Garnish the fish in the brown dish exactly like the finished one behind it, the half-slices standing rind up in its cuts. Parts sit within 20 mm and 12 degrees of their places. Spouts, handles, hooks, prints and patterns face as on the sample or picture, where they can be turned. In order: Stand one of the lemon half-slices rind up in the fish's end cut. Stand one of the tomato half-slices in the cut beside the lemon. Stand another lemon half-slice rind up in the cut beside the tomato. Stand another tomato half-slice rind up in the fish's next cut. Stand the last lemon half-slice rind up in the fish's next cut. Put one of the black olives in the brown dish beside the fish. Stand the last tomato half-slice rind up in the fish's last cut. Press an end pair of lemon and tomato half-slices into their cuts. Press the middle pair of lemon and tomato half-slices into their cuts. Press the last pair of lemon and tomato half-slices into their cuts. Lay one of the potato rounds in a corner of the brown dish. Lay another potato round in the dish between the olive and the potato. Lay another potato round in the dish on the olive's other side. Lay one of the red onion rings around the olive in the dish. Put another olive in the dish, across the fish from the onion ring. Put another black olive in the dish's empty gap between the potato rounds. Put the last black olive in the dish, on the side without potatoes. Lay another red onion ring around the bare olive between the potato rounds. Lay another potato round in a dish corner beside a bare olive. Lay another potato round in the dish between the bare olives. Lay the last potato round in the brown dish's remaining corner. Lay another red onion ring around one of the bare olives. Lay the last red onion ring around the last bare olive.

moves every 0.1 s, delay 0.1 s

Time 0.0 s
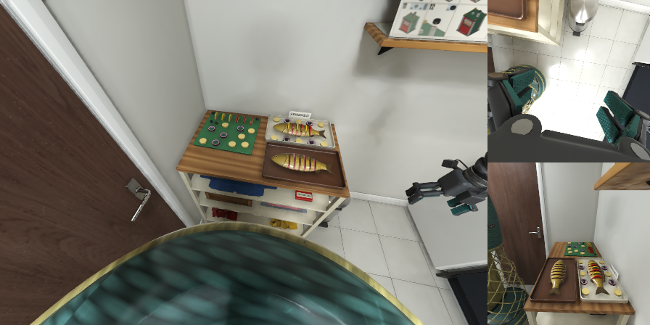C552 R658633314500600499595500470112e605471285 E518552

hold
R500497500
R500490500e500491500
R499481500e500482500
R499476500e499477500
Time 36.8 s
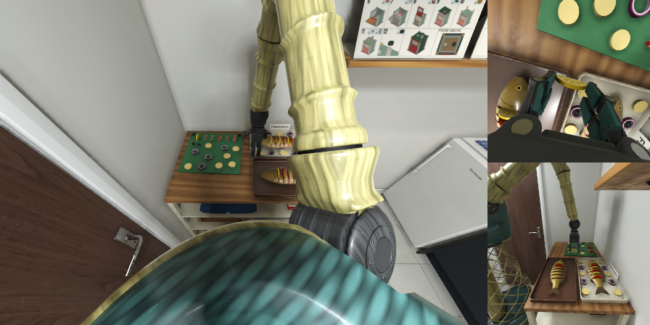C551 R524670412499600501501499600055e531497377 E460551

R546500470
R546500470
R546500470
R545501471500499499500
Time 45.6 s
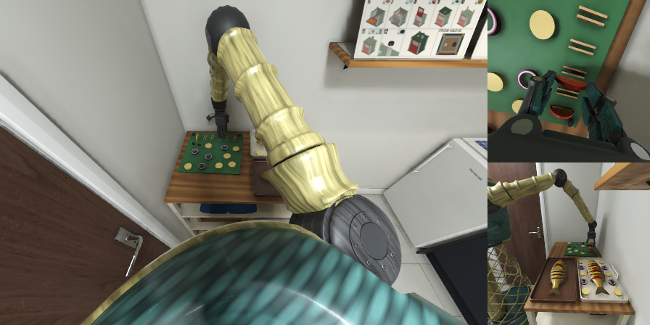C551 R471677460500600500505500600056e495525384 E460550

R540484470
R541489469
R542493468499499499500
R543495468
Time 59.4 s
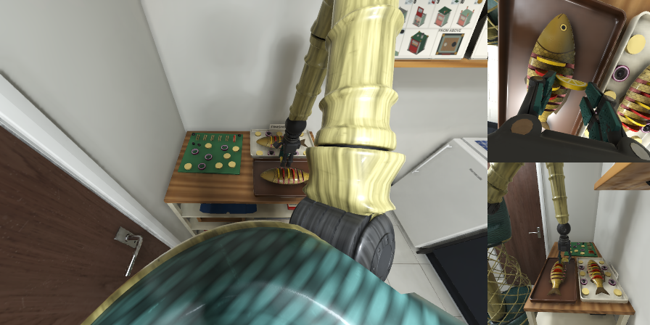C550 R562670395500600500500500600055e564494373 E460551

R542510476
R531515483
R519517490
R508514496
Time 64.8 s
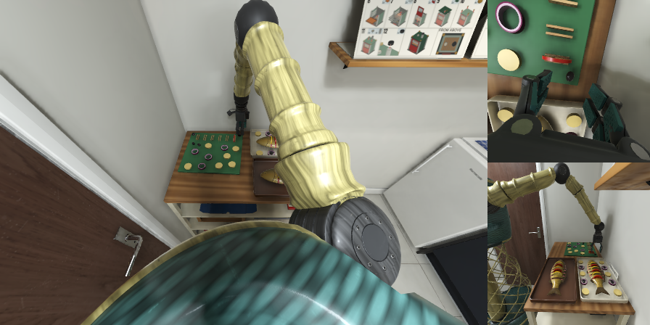C551 R498679469500600500518500598068e510530391 E460551

hold
R500504500500500500460
R500509500500499500460
R500514499500498500463
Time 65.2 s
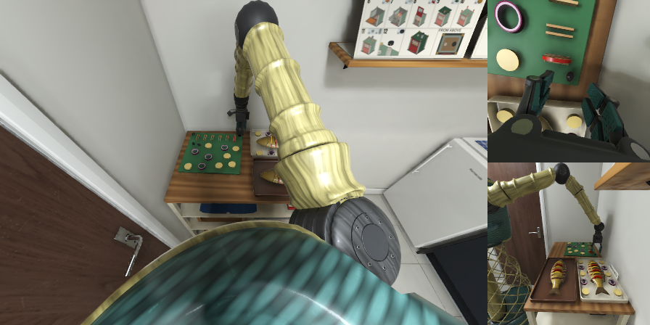C550 R498680470500600500518500598052e510530392 E460551

R500516499500498500500e496512503
R501516500e496513503
R500515500501499500500e499512504
R500512499
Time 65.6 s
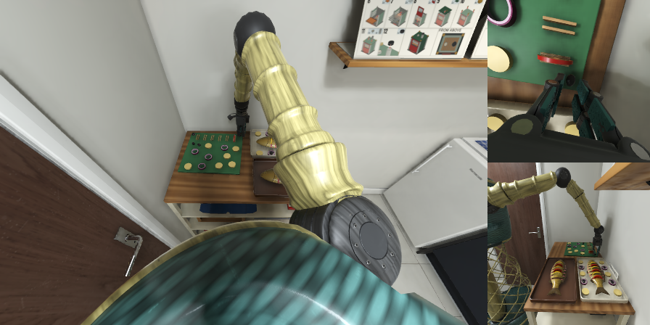C551 R499688470500600500515500599025e510537394 E460551

R500507499
hold
R499500499
hold
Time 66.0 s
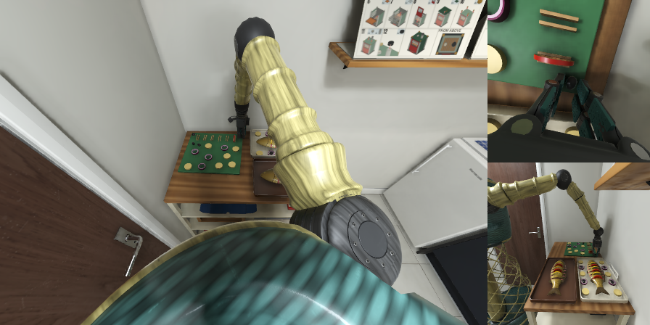C551 R499690469500600500515500599025e510539394 E460550

hold
R500500499500500500488
hold
hold
hold
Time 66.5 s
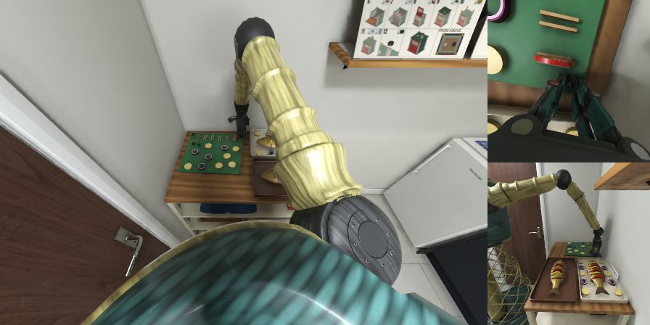C551 R499691469500600500515500599016e509539394 E460551

hold
R500499500500500500497
hold
hold
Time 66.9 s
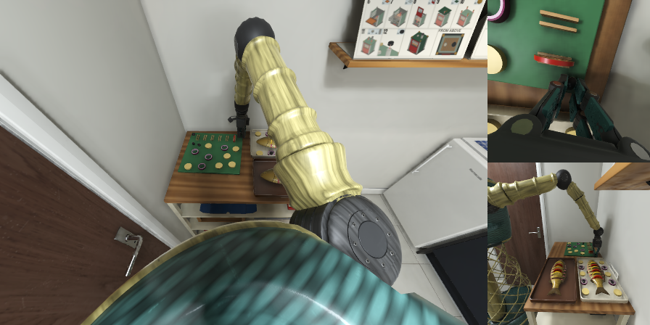C551 R499690470500600500515500599015e510539394 E460551

hold
R500492499
R501484497
R508476489500499500500
R517472478500498499500
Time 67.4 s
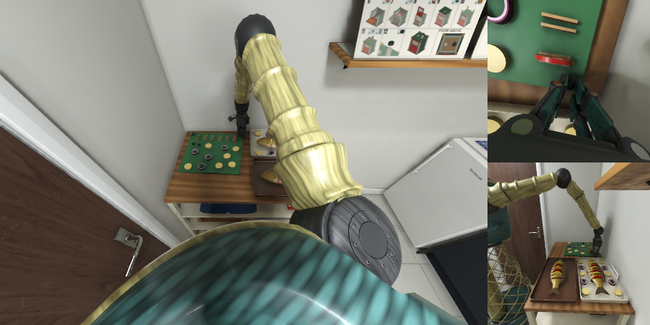C551 R499686469499600500515500599015e511533392 E460550

R526475468500497499500
R531483462500497500500
R535490459499497500500
R536494458499497500500
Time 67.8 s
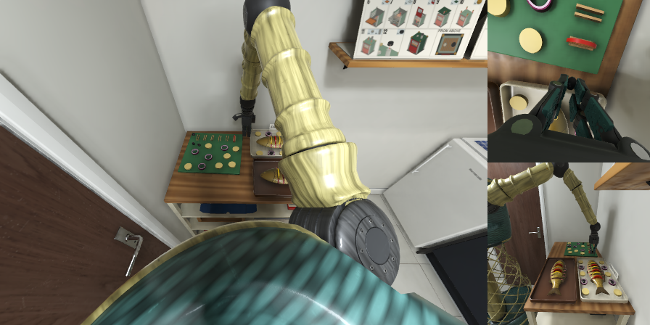C550 R511677455500600501511499599015e521517388 E460551

R535497458e522478492
R535499458499498499500
R534499458499497499500
R534501458500497500500
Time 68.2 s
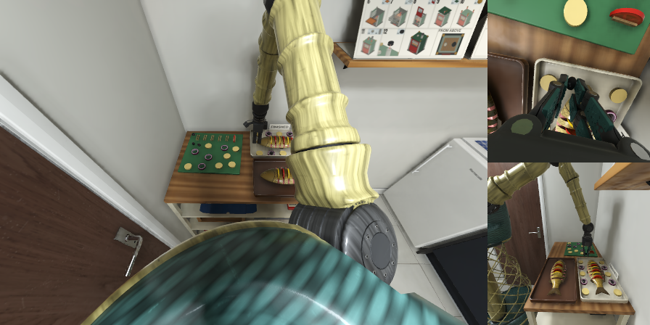C550 R526676437500600500507500600015e532508385 E460550

R536503458500497500500
R535504458499497499500
R533506460499497499500
R531509462
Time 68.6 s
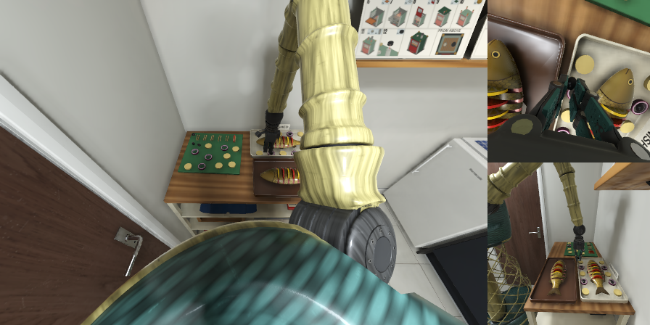C551 R541678419500600500503500600015e544504383 E460551

R524511470500498500500
R517513480
R509512490
R503509496
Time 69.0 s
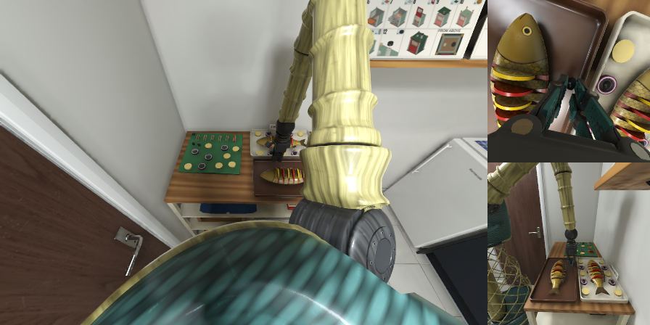C550 R551683408499600501500499600015e551507384 E460551

R500504499
R499501499
hold
R500500500
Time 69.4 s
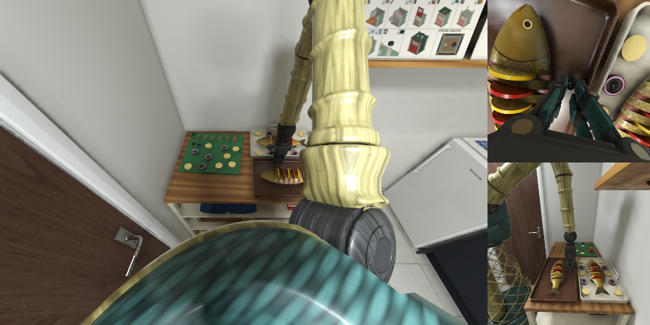C550 R551685408500600500500500600015e551508385 E460551

hold
hold
R500503500500499500500
R500508500
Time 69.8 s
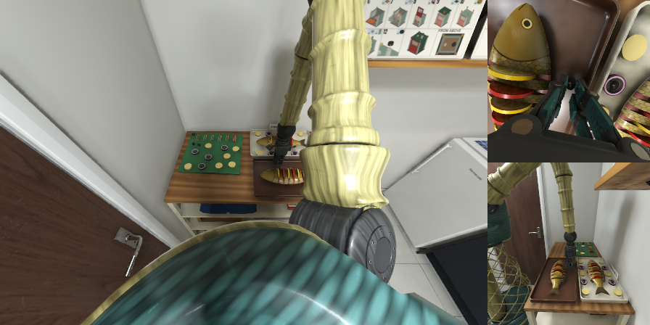C551 R552685408500600500500500600015e552508385 E460550

R500512500
R499514499
R499512499
R500507499
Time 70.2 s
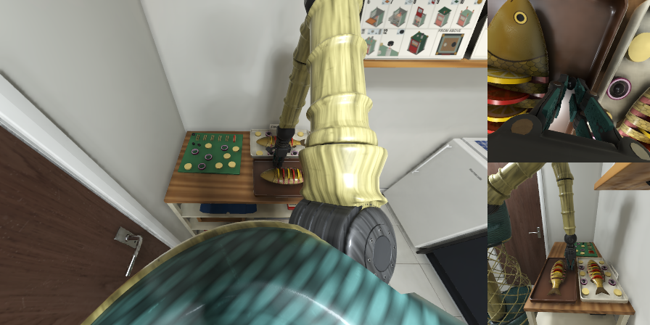C551 R551690408500600500499500600015e551514388 E460551

R500502499
hold
hold
R500500500500500500510
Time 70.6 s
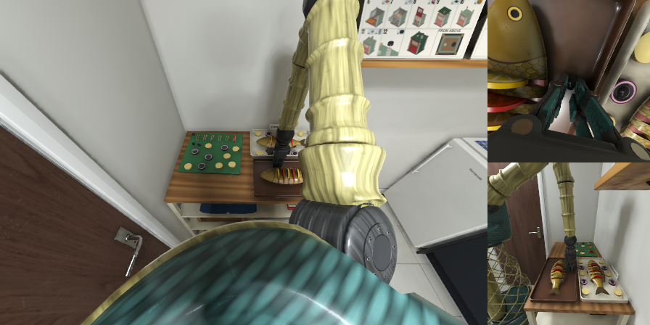C550 R552692408500600500499500600015e552515389 E460551

R500500500
hold
hold
hold
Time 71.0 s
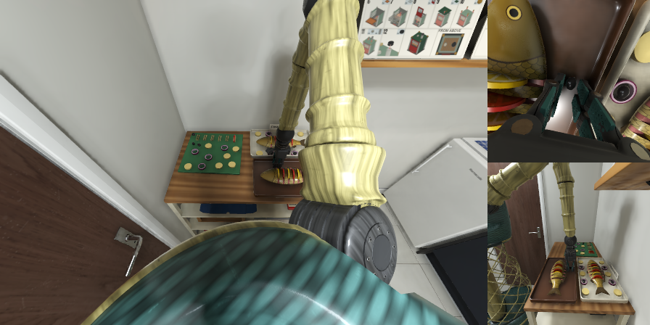C550 R552692408500600500499500600025e552515389 E460551

hold
R499492500
R498483501
R492473506
R484467512
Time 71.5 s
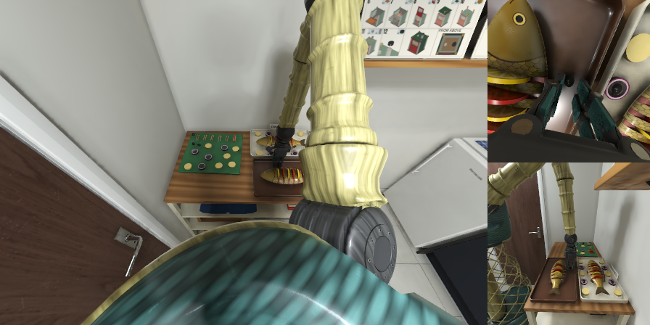C551 R550685409500600500499500600025e551509385 E460550

R473469522500501500500e472478488
R464476530e465487493
R460485535500501499500e466497498
R460490536e469503501
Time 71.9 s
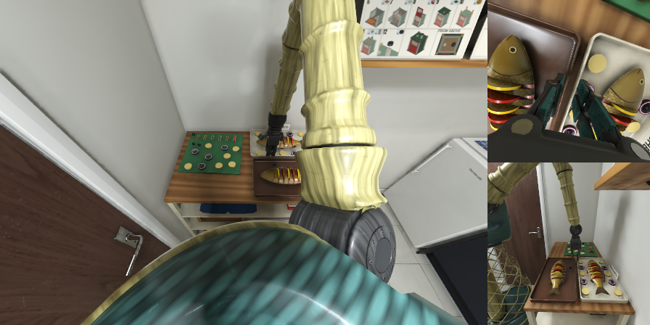C550 R537675421500600500501500600025e538503382 E460550

R460494536500501500500e470508503
R459496536500501501500e470511504
R458498536500501501500
R458499536
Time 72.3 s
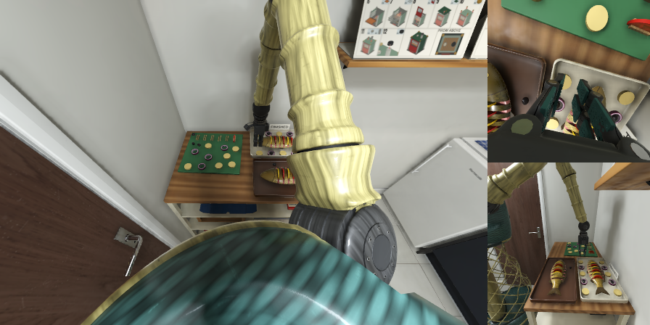C550 R519673437500600500502500600025e524507383 E460551

R459501536501501500500
R460501536501502500500
R460502535
R462503533
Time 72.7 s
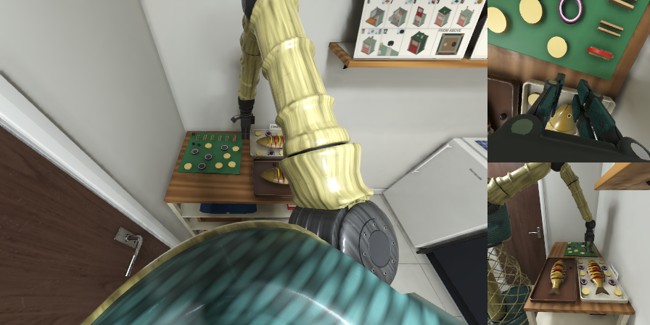C551 R503673451501600500504500600025e515514385 E460551

R470504527
R477505520501501501500e486518504
R487505511e492512503
R495505505e496508503
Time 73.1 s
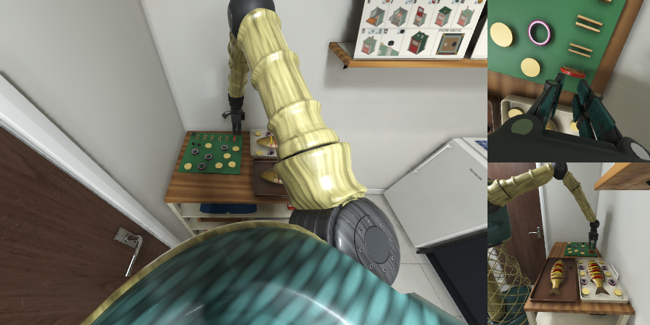C551 R491676462500600500505500600025e506524387 E460551

R499503501
R500502500
R500501499500500500500
hold
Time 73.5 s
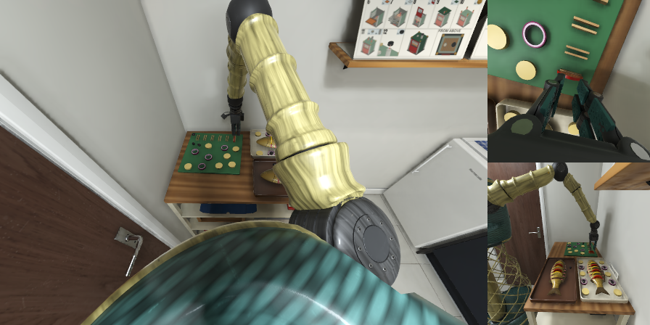C551 R490678462500600500505500600025e505526388 E460551

hold
R500504500500500500540
R501509500500500500540
R501515500500500500540
R501518500500500500525
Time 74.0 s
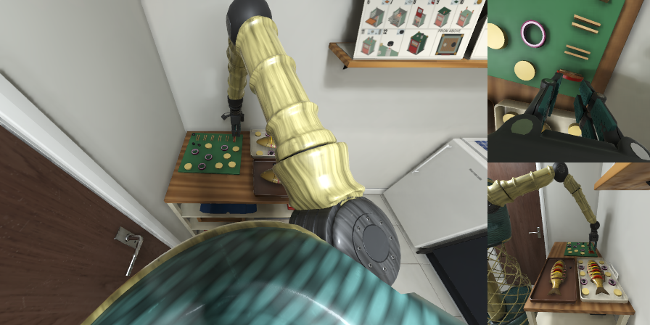C550 R491680463500600500505500600056e505529390 E460551

R500518500
R500517500
R500513499
R500508499
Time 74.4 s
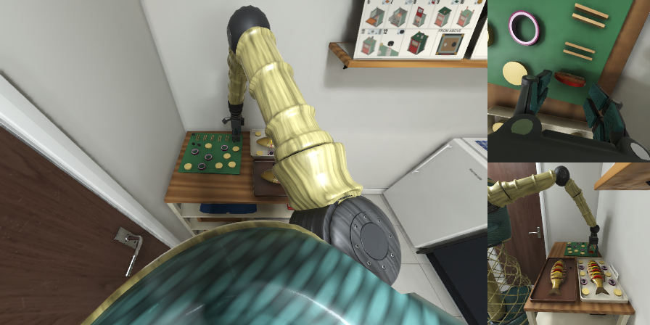C551 R491688463500600500505500600068e505535392 E460551

hold
hold
R499499499
hold
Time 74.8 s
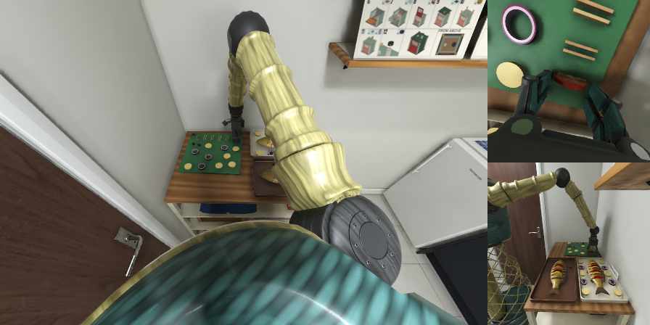C550 R491690462500600500505500600068e505535392 E460551

R500500499500500500487
hold
R500499500
hold
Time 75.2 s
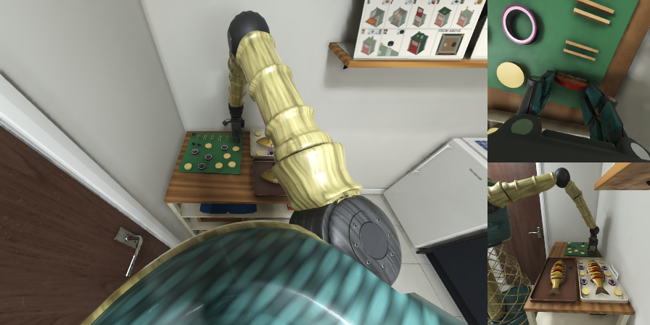C550 R491690462500600500505500600057e505535392 E460551

hold
hold
R499498499
R499497499
R500495499
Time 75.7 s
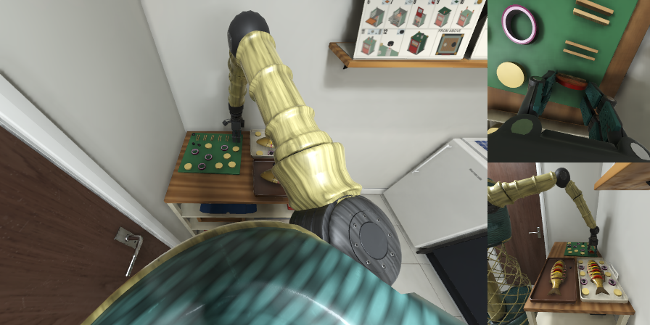C551 R491690462500600500505500600056e505535392 E460551

R500493499
R500489500
R502484498
R508475493
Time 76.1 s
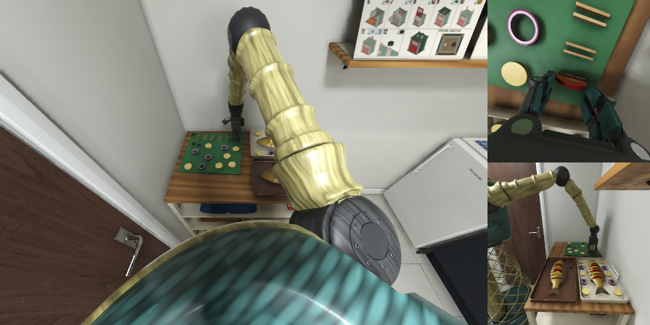C551 R491687462500600500505500600056e506533391 E460551

R516468486
R527470477
R535476470500499500500e521465488
R540484468
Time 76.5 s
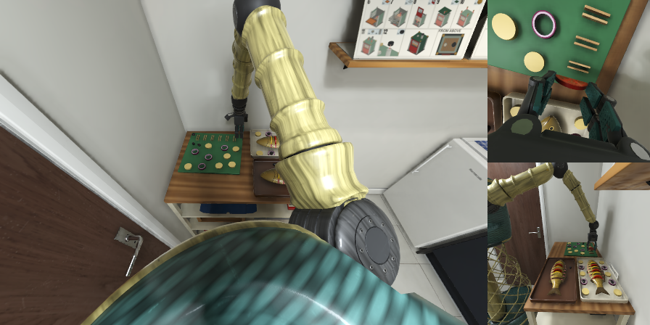C550 R500674455500600500505500600056e514516386 E460550

R541490467
R541494466
R542495465499499499500
R542497466
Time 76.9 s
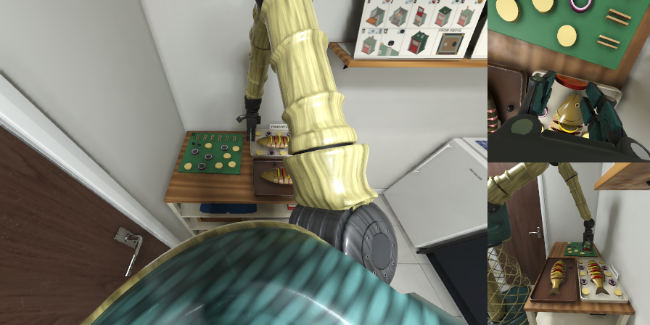C551 R517670441499600501504499600056e526505382 E460550

R541498466
R542500466
R542500466500499500500
R542500465
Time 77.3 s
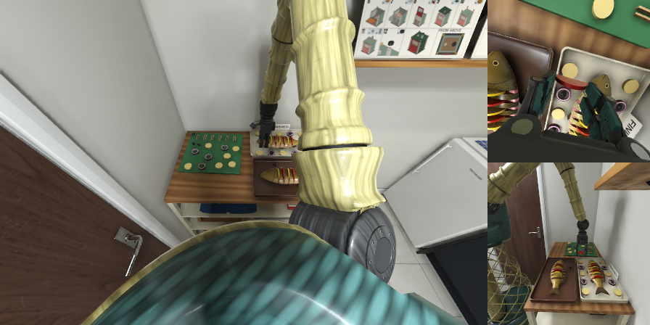C550 R536669427500600500503500600056e541499379 E460551

R541500465e528491493
R541500466499499499500
R541500466
R541502466
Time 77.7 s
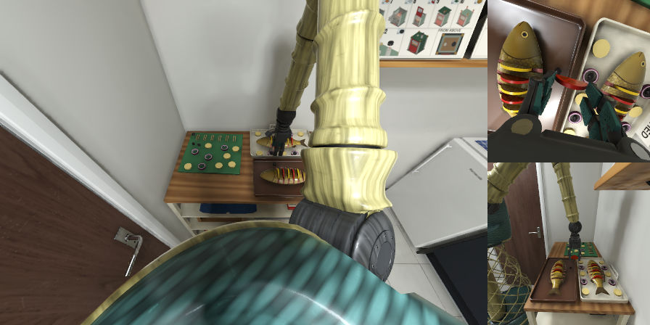C550 R554669412500600500501500600056e555496376 E460551

R542503466
R542504466500499499500
R541506467
R539509467
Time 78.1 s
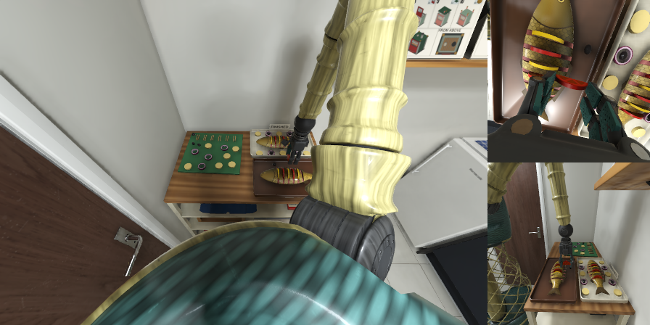C550 R572671397500600500501500600056e571495372 E460550

R536513470
R526516479
R515517487
R507514494
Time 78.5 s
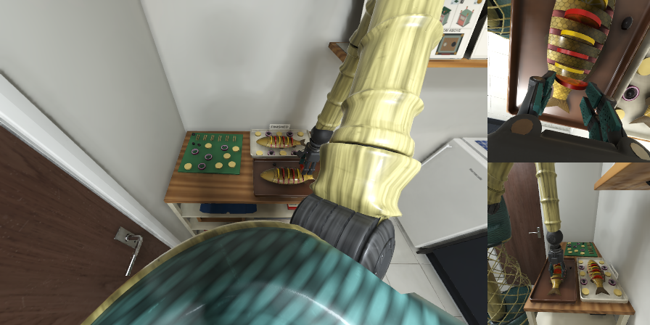C550 R585677387500600500501500600056e582500373 E460551

R501509498500499500500
R499504499
R500501499
R500500500
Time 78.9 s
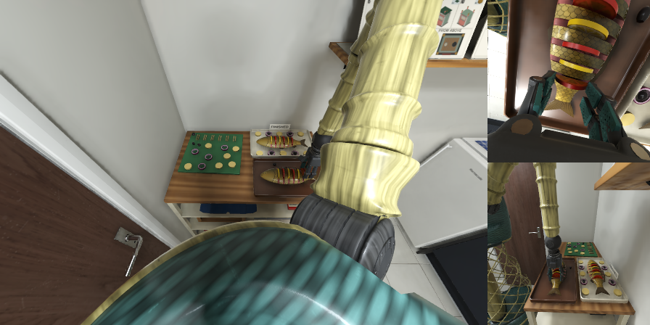C550 R586681386500600500500500600056e583503374 E460551

hold
hold
hold
R499504499
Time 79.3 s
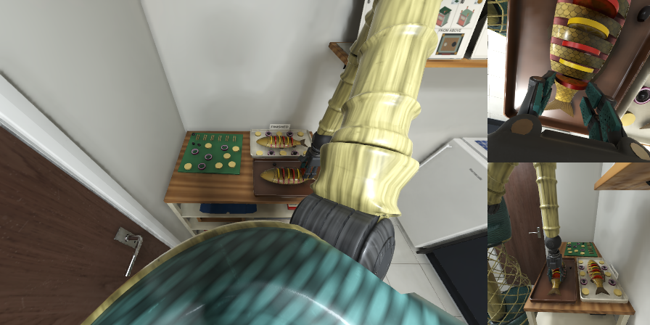C551 R587681386500600500500500600056e583503374 E460550

R499508499500501500500
R499509500
R500507500
R500504499
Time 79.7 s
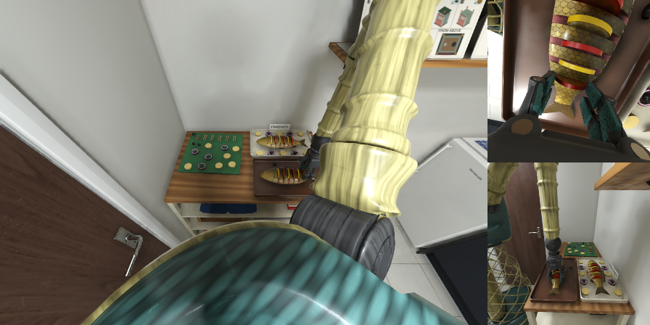C551 R587684386500600500501500600056e584506376 E460551

hold
hold
R499499500500500500512
hold
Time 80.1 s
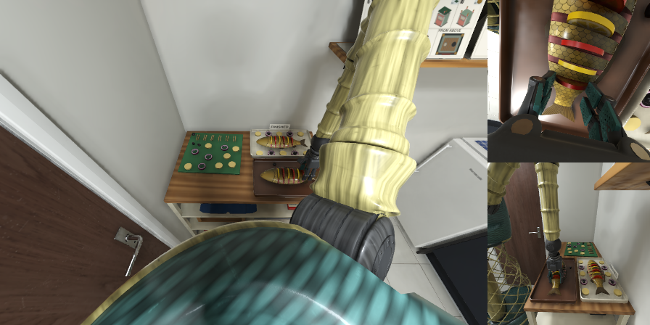C550 R587685386500600500501500600056e584507376 E460551

hold
hold
hold
R500500499
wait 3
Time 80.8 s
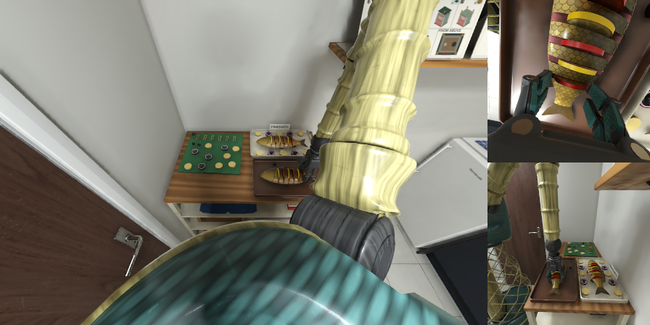C551 R587685386500600500501500600068e584507376 E460551

R499493500
R498486500
R493482499500500505500
R487482498500500510500
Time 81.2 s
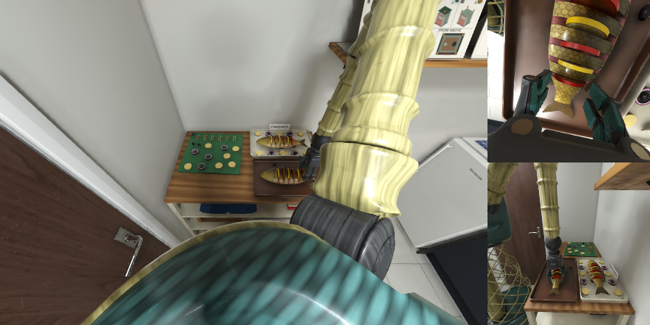C551 R586680386497600500501500600068e587502372 E460551

R486488498500499511500e541495475
R487495499500499509500e529502484
R490500501500500505500
R495500501
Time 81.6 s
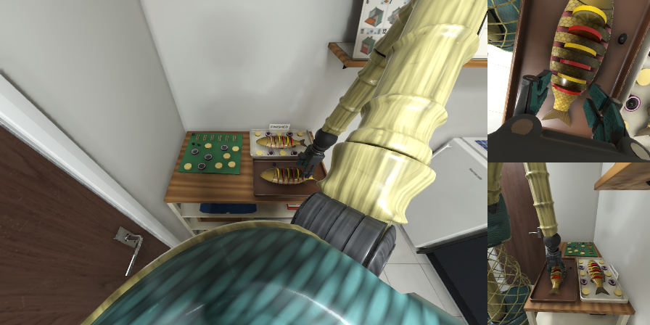C551 R580677386484599500500500600068e599502364 E460551

hold
hold
hold
hold
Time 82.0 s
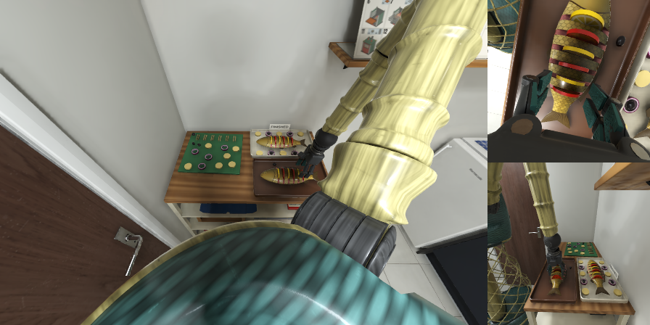C550 R580677386484599500500500600068e600502365 E460551

hold
R500500500
hold
hold
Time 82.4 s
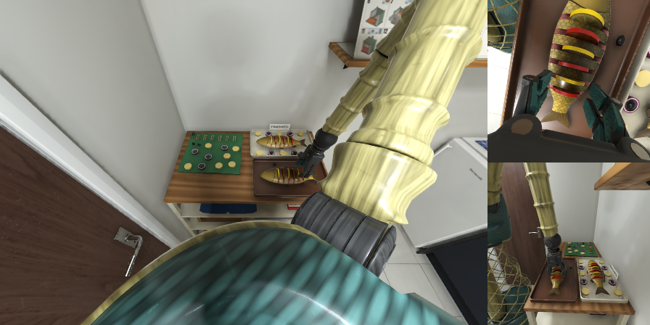C550 R580677386484599500500500600068e600502364 E460551

hold
R500500500500500500462
hold
hold
